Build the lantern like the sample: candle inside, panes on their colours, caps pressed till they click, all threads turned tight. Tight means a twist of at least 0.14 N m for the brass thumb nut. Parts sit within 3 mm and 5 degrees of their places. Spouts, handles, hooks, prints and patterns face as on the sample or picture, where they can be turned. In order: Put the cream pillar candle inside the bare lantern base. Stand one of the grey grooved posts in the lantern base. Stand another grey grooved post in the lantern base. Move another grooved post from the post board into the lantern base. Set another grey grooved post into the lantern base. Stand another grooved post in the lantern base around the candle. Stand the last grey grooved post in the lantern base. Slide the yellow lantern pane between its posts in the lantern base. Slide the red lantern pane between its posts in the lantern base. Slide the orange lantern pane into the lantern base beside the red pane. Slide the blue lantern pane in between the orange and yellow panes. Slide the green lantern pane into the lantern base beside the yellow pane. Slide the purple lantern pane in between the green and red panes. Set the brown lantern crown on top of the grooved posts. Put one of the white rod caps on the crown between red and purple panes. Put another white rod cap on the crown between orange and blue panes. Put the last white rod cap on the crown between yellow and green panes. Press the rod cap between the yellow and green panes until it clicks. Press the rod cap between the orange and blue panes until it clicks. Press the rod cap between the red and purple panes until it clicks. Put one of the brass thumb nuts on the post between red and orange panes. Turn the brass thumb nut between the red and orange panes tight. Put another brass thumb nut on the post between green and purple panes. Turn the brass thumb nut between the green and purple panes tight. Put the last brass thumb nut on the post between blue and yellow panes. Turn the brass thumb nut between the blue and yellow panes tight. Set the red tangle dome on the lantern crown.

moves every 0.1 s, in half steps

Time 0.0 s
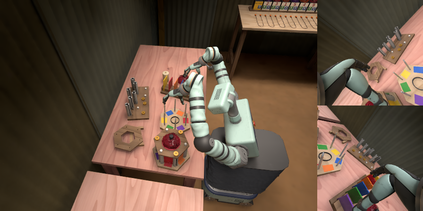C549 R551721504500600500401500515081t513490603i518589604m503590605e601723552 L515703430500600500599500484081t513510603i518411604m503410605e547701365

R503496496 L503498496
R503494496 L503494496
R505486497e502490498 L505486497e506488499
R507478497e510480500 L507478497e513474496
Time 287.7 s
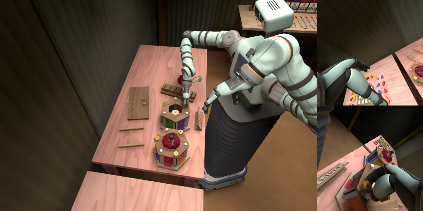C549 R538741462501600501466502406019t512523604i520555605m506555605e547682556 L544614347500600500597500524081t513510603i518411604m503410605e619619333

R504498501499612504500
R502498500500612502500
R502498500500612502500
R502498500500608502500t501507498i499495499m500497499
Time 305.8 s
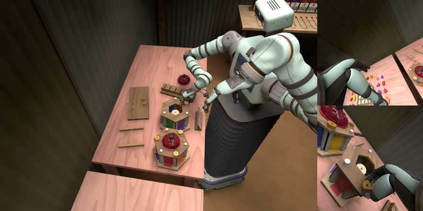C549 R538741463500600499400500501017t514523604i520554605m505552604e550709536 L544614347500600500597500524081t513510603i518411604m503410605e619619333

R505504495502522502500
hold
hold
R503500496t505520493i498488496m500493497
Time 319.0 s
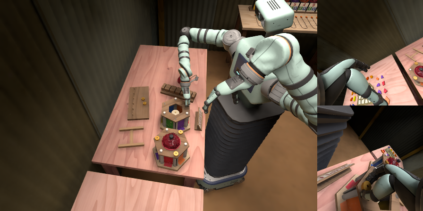C549 R538741462499600501505501400024t513521604i520558605m505559605e541671552 L544614347500600500597500524081t513510603i518411604m503410605e619619333

R502496500498480498500t500499500i500495500
R502496502500494498500i500499500m500495500
R502498502t500505499i499496499m500498499
Rt501515496i499492497m500494497
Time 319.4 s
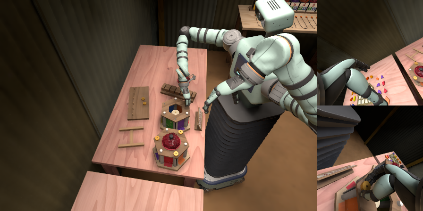C549 R538741462500600500514500401022t513520605i521556606m505555606e540669551 L544614347500600500597500524081t513510603i518411604m503410605e619619333

R504500503500508500500t502523493i498488496m500491495
R504502503500522500500t501520494i498490497m500492497
R504502503500540500500i498490497
R504502503502558500500t503521493i498489497m499491497
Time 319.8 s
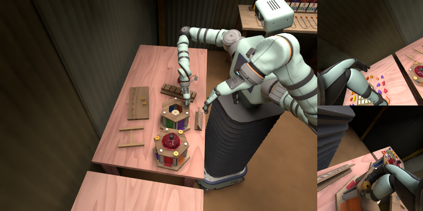C549 R538741462500600500497500400018t511523604i520554605m506554605e542671553 L544614347500600500597500524081t513510603i518411604m503410605e619619333

R504502501502568500500t505523492i498487496m499490496
R502502500500574502500t507524491m499488495
R500502502498562502500t508525491
R500500502498532502500t509524491
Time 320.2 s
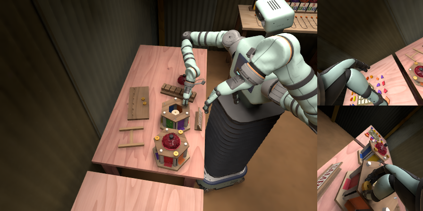C549 R538741462500600500451500413017t508524604i520553605m505554605e545681554 L544614347500600500597500524081t513510603i518411604m503410605e619619333

hold
hold
R500502502500518500500t510524491
R500502502500534500500
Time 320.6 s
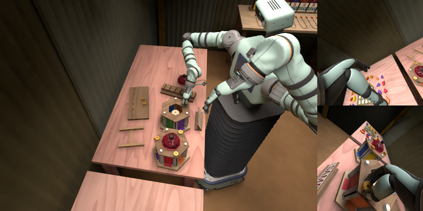C549 R538741462500600500443500418017t509524604i520554605m505554605e546683554 L544614347500600500597500524081t513510603i518411604m503410605e619619333

R500502502500550500500
R500502502502558500500
R500502502502538500500
R500502500500514502500t510525491i498487496m500490496
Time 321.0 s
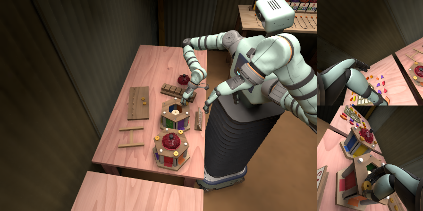C549 R538741462500600500420501440017t509524604i520553605m505553605e546691550 L544614347500600500597500524081t513510603i518411604m503410605e619619333

hold
Rt512525491
R500502502500504500500
R500502502500518500500t513525490
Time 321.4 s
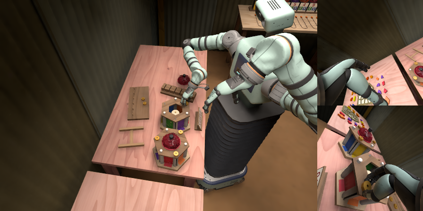C549 R538741462500600500419500442017t509524604i521553605m505553605e546692550 L544614347500600500597500524081t513510603i518411604m503410605e619619333

R500504502502534500500
R500504502502552500500
R500502502500562500500
R500502500500542500500t513525490i496487495e503536464
